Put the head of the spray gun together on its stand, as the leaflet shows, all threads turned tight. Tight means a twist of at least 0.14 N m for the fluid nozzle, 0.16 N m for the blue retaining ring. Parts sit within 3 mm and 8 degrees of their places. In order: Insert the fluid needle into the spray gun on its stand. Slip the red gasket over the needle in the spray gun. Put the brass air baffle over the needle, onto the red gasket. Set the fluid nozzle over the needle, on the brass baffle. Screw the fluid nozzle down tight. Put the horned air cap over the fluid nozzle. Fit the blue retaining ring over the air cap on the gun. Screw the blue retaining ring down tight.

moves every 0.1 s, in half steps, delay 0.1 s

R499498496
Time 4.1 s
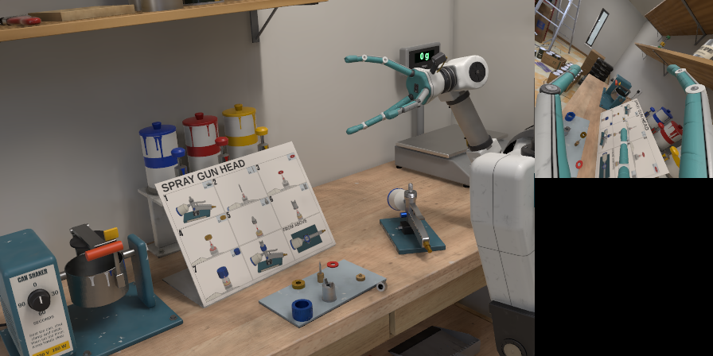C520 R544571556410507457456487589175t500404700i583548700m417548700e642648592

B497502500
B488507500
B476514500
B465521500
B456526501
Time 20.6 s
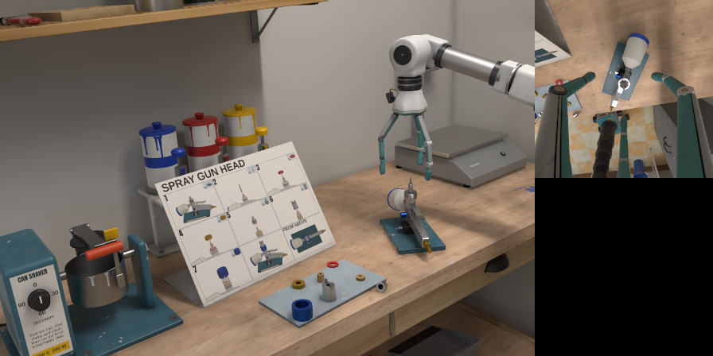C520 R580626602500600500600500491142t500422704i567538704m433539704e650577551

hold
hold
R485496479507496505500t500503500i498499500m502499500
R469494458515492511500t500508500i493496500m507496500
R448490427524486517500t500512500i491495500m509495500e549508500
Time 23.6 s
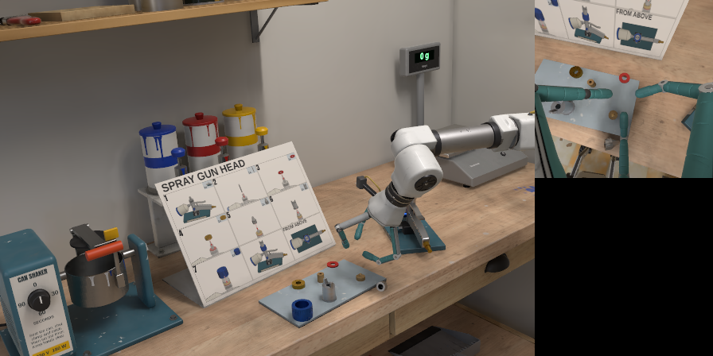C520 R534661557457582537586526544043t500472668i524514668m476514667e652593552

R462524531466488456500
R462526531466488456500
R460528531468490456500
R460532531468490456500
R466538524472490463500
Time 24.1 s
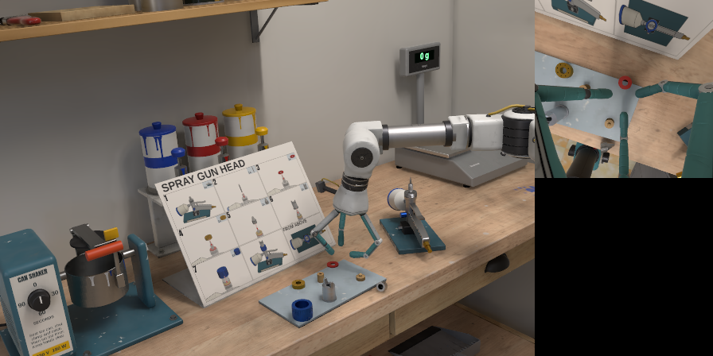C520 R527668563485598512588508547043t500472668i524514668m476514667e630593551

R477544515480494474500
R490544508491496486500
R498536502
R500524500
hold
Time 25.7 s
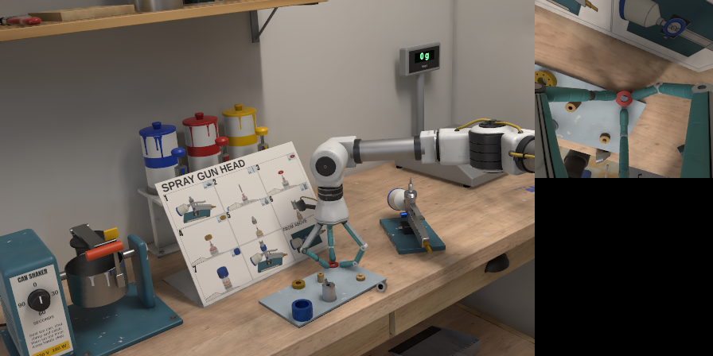C520 R525678565500600500587500550028t500480667i518510668m482511667e612598545

Rt500499500i501500500m504498500
Rt500501500i499499500m501500500
Rt500503499i496498498m503498499
R500496498
R500488498t500503499i496497498m503498498
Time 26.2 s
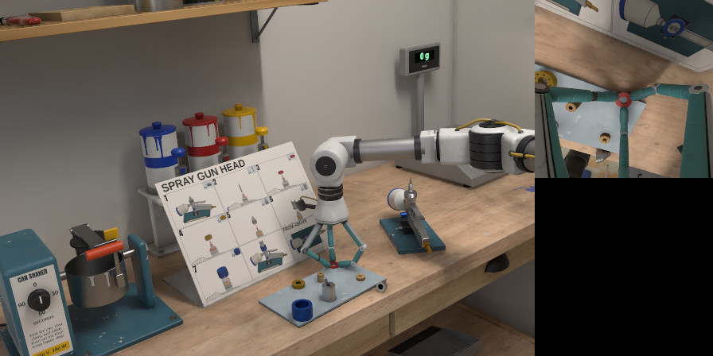C520 R525678565500600500587500550021t500484667i515509668m485509667e612598545

R500476498
R501458496
R501444496t500503498
R501444496
R499452496
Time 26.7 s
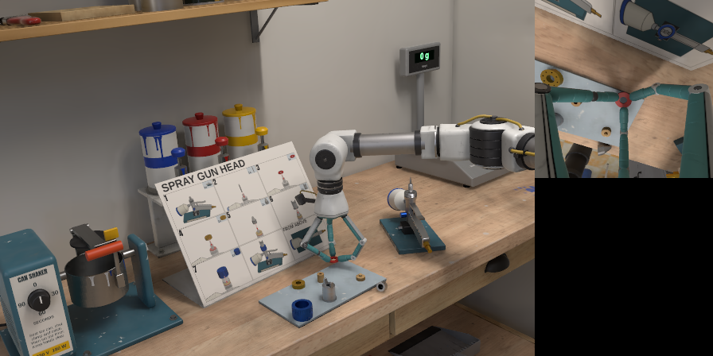C520 R525673565500600501587500550021t500484667i515509668m485509667e612596546

R499470496i495497498m504498498
R500482498
Rt500504498
hold
hold
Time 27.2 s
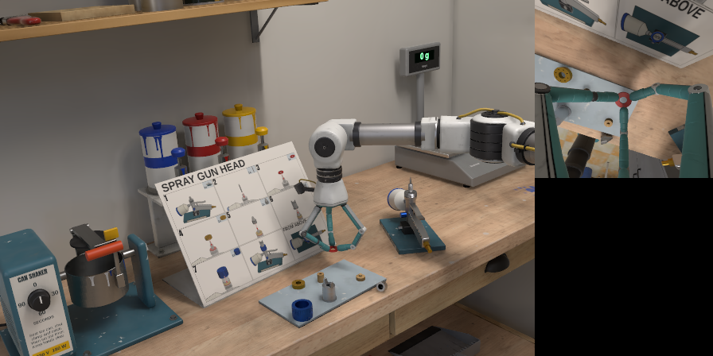C520 R525667565500600500587500550021t500484667i515509668m485509667e612593546

R511480504500506500500i495497497
R523458511500510500500
R539428522500516500500
R551408528502520500500
R558396535502524500500
R565392537502526502500
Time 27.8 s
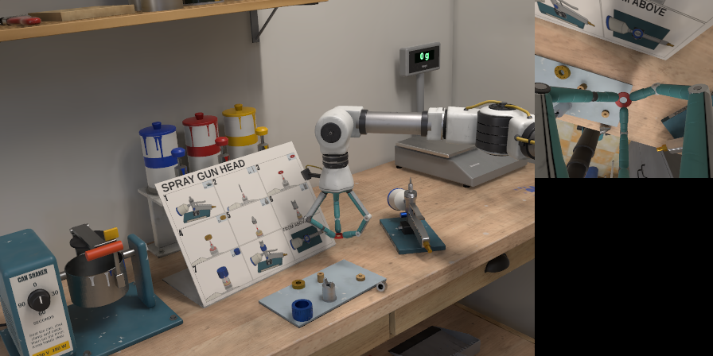C520 R530658569500600501590500543021t500484667i515509668m485509667e617589548

R573396544502528502500
R580402548502530502500
R589418555502532500500
R596436559502532500500e571468507
R604458564502532500500e573484509
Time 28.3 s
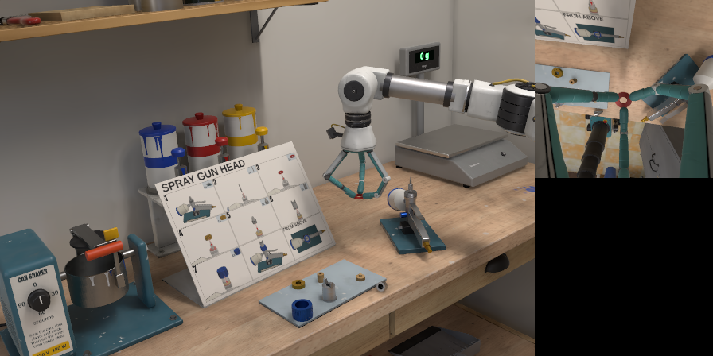C520 R545638579499600503597501524021t500484667i515509668m485509667e630580550

R608474567502532500500e579490506
R608490565502530500500
R599494563502528500500
R582498548502524500500
R561500536502518500500
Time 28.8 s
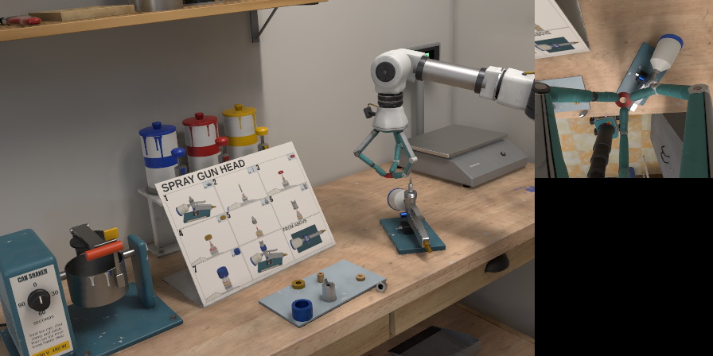C520 R567632593499600504600501501021t500484667i515509668m485509667e646577552

R533500520
R516498507
hold
hold
hold
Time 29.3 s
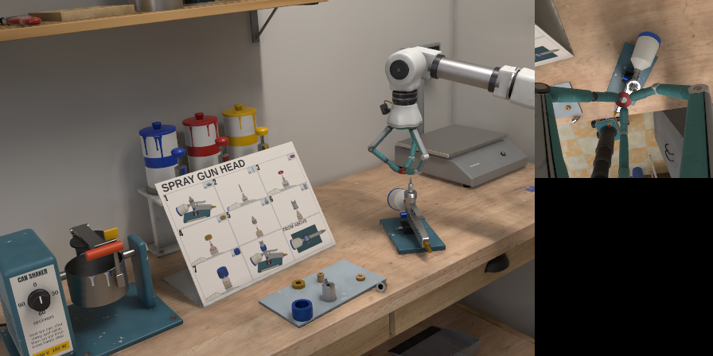C520 R575633598499600505600501493021t500484667i515509668m485509667e652578552

R513502505498500502500
R526506515
R532518518
R525528513
R513538505
R506540501
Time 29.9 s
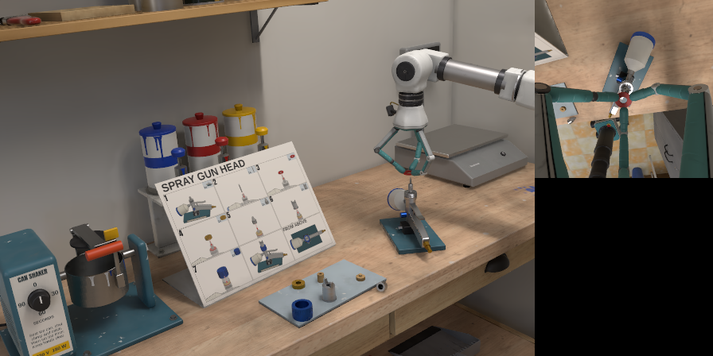C520 R579636601498600504600502493021t500484667i515509668m485509667e655579552

R502536498
R502532498
R500528498
R499528496
R499524496
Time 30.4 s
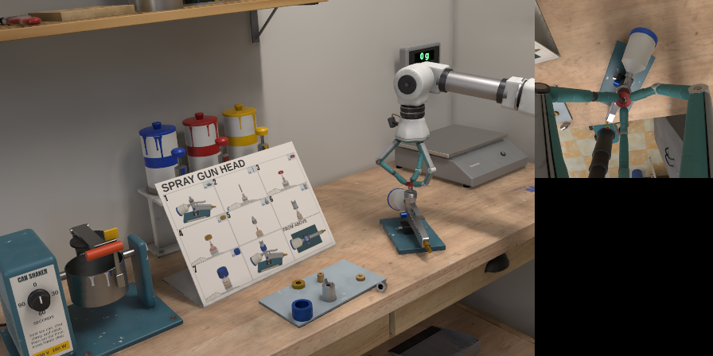C520 R580643602498600504600502493021t500484667i515509668m485509667e656583552

R499520496
R502512498
hold
hold
R499498496
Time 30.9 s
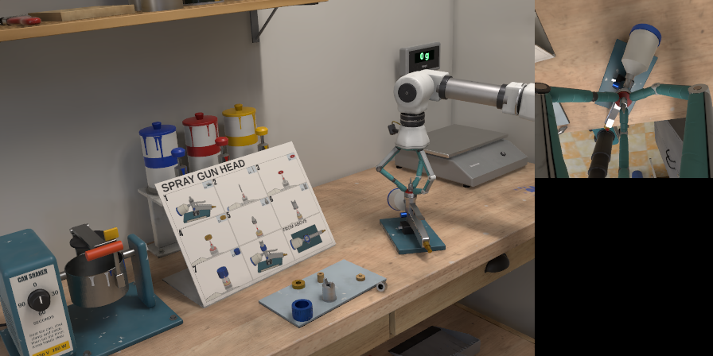C520 R580648602498600504600502493021t500484667i515509668m485509667e657584552

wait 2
Rt500502499i497498498m502499499
R499498496500498500500t500499500i499500500m500499500
Ri501500500m499500500
R502496498500496500500t500498500i502501500m498501500
R500482498498500498500t500497500i503502500m498502500
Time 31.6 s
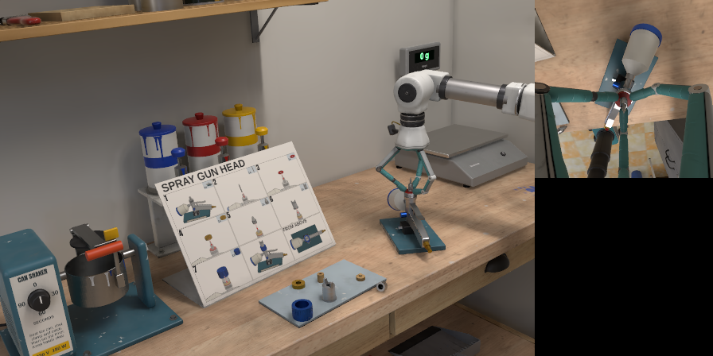C520 R580648602498600504600502494022t500483667i515509668m484509667e657585552

R500464498496502499500t500497500i503502500m497502500
R499442496495504497500t500492500i507504500m493504500
R499432496495502497500t500492501
R499436496
R499452496
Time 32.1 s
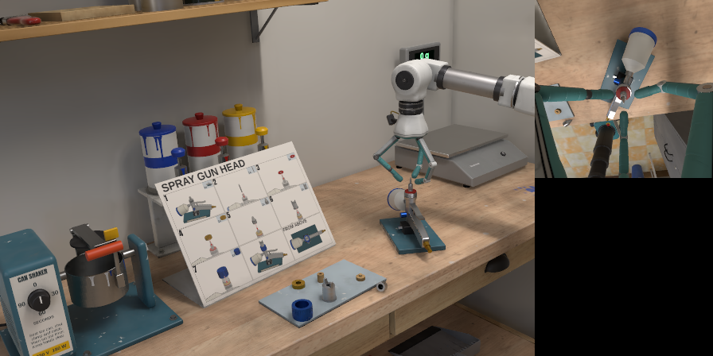C520 R580639602500600501600500493041t500474667i523513668m477513667e654582552

R499470496
hold
hold
hold
hold
R488494480505498505500t500499500i501500500
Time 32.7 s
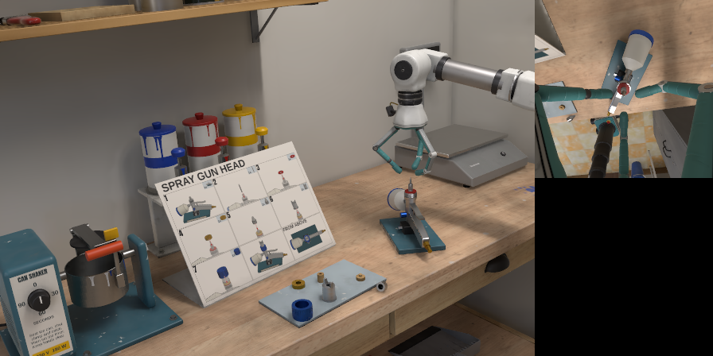C520 R580635602500600500600500493042t500473668i524514668m476514667e652579552

R471492459508494509500
R449490433515488513500
R435490414518484519500
R422490402521482522500e532502497
R419494397523482524500
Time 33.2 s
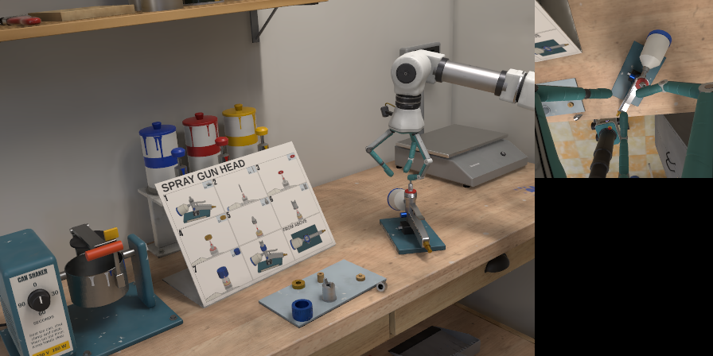C520 R571634592492599509600508500043t500472668i525514668m476514667e656580551

R418500395523480524500
R418510393523480524500
R418522395523478524500
R419530397524480526500
R421540398526478525500
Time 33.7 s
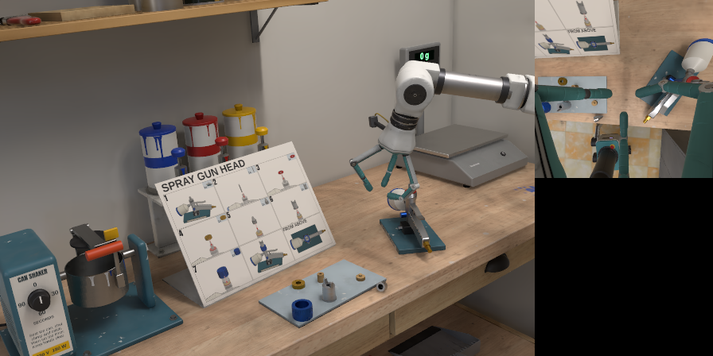C520 R552635572474594524596523517043t500472668i525514668m476514667e659581551

R422546400526478525500
R424554402526478525500e480522504
R424556404524480526500
R425558406524478526500
R427558405524478526500
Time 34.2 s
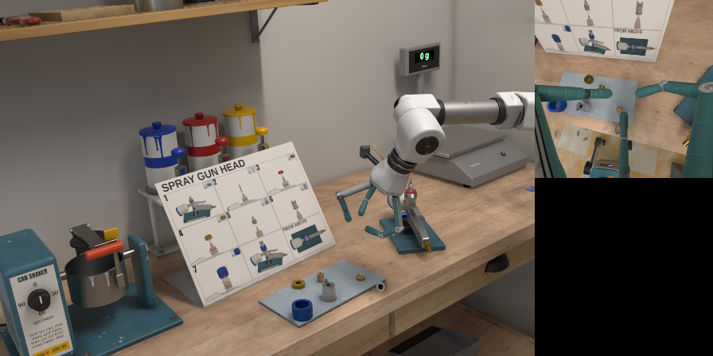C520 R535645553454581535587534536043t500472668i525514668m476514667e654585552

R428556411524480526500
R433552416523482524500
R444542430518484519500
R460530447513488514500e465526497
R477516468
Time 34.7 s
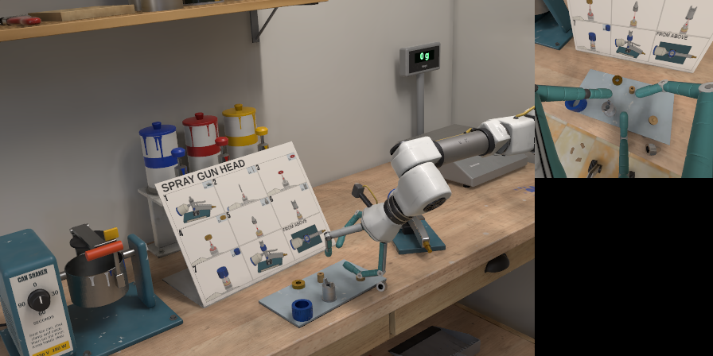C520 R520656537437567539575540553043t500472668i525514668m476514667e643593552

hold
R498500492502498502500
hold
hold
R500498498
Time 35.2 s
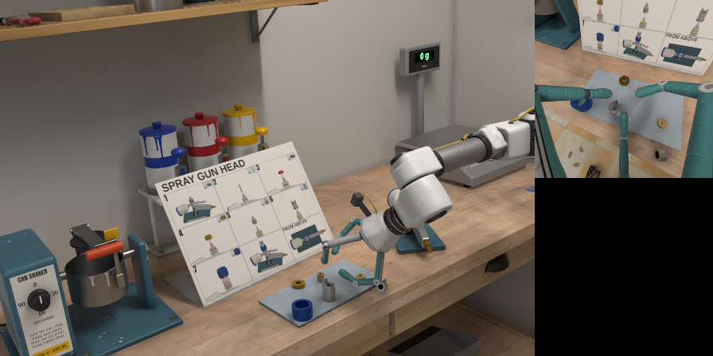C520 R518657534434564539572540556043t500472668i525514668m476514667e640595552

R493500504496500491500
R478506513488496474500
R463508520481492459500
R454512524475490448500
R450512525472488445500
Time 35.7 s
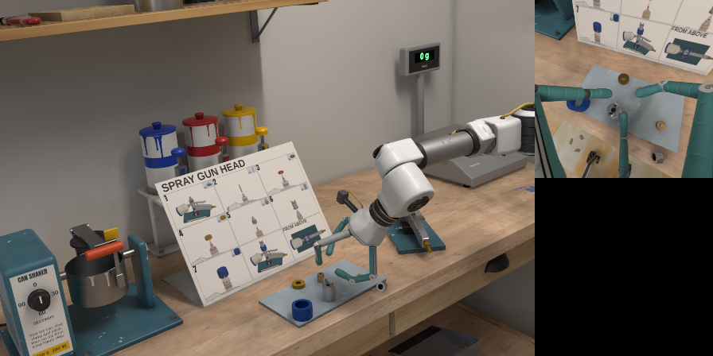C520 R515659536444576533577533555043t500472668i525514668m476514667e635592552

R450512525471488443500
R450514525471488443500
R448516525472488445500
R450524525472488447500
R454538524475490450500
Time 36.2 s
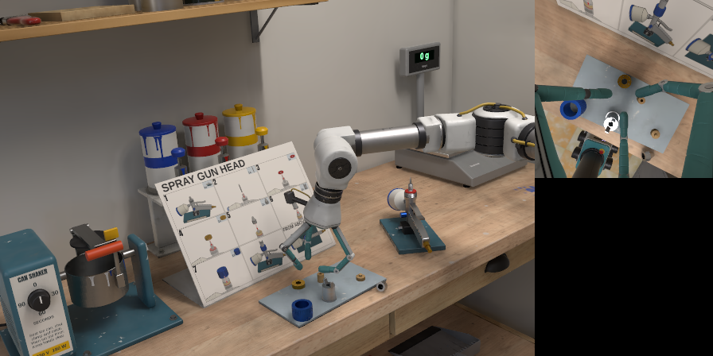C520 R507664541479597512581511557043t500472668i525514668m476514667e613590546

R465550518481492461500
R480558510489496476500
R493552504
R502542502
R502528500
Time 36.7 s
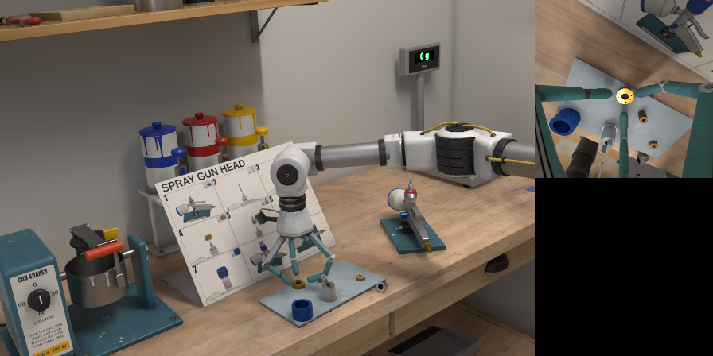C520 R502675543500600499580500560043t500472668i525514668m476514667e591595534

hold
hold
hold
hold
Rt500505500i495498500m504498501
hold
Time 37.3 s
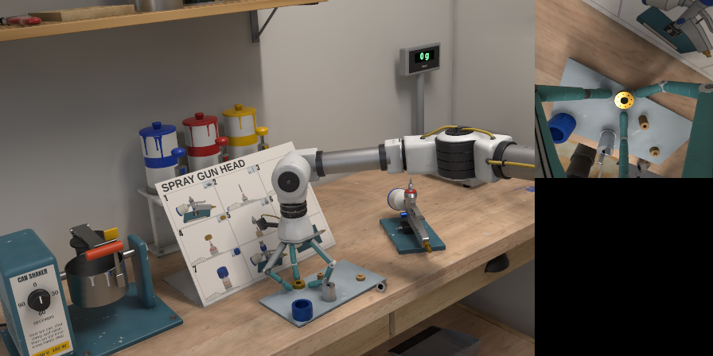C520 R502678543500600500580500560043t500472668i524514668m476514667e591597534

Rt500505500i495498500m504498500
Rt500505500i496497500m505497500
Rt500505500i496497500
Rt500505500i496497500m504497500
Rt500501499i499499499m501499499
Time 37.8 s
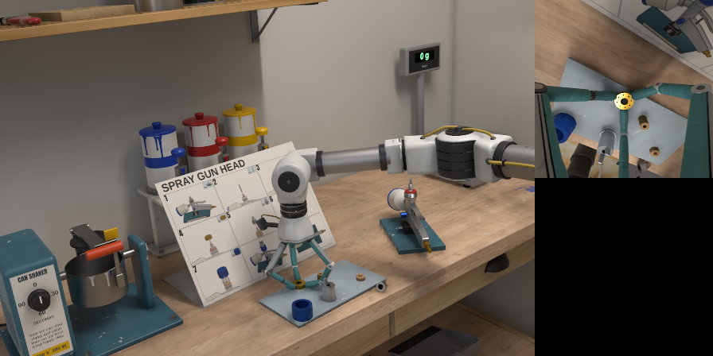C520 R502678543500600500580500560027t500481668i518510668m483510668e591597534

Rt500503497i496498497m504498497
Rt500505496i493496496m506497496
hold
R502492498i494496497
R502482498t500504499
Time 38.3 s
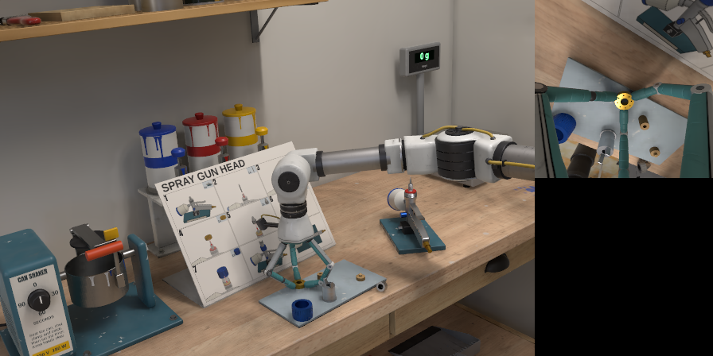C520 R502678543500600500580500560025t500482666i517510667m484509667e591597534

R500466498
R499450496
R499444496
R501446496
R502460498
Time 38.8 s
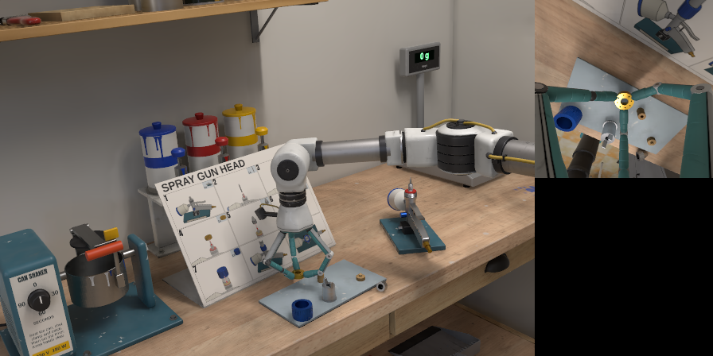C520 R502670543500600500580500560025t500482667i517510667m484509667e591594534

hold
hold
hold
hold
R513480505500504500500
R528462518502510500500
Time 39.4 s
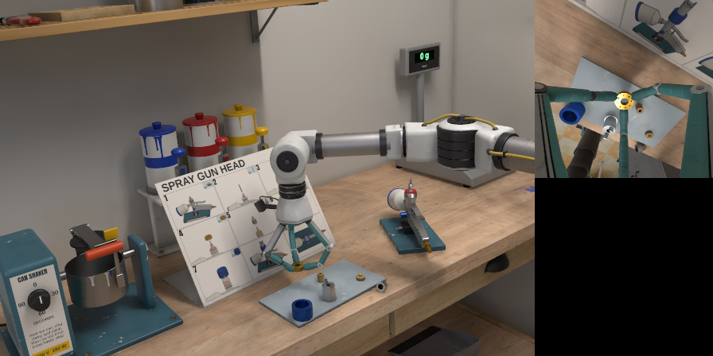C520 R502667543500600500580500560025t500482667i517510667m484509667e592592535

R550436534502518500500
R567420545502524500500
R574406552500528500500
R579404555500530502500
R584404558500532500500
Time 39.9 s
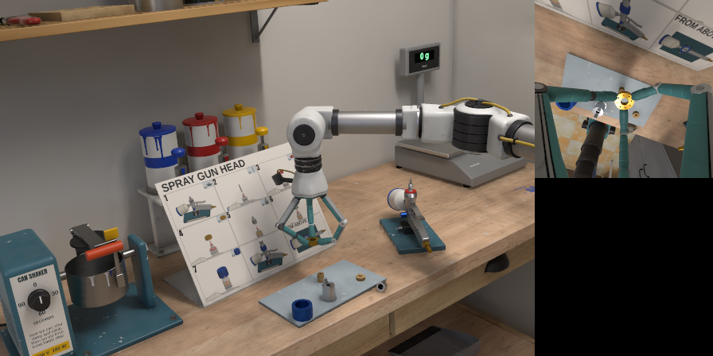C520 R514653552500600501588500548025t500482667i517510667m484509667e601585541

R589412563502532500500
R594420566502532500500
R597432569502532500500
R601446573502532500500
R606458576502530500500
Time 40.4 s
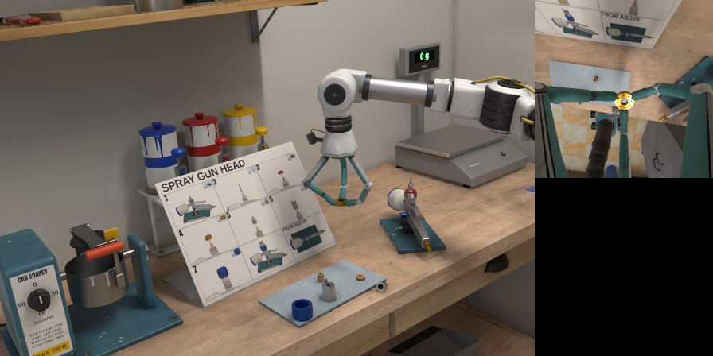C520 R533636566499600502596500526025t500482667i517510667m484509667e618577547

R608472577502530500500
R611482579502530500500
R611492581502530500500
R611496581502528498500i494495496m506498498
R608498577502528498500e573502507
